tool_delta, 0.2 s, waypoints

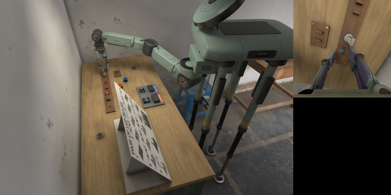R -343 715 1191, 0 100 0, -86 0 -51, 39. Base. Camera 1657, -2 65 76, 100 3 0

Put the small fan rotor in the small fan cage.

R501501517
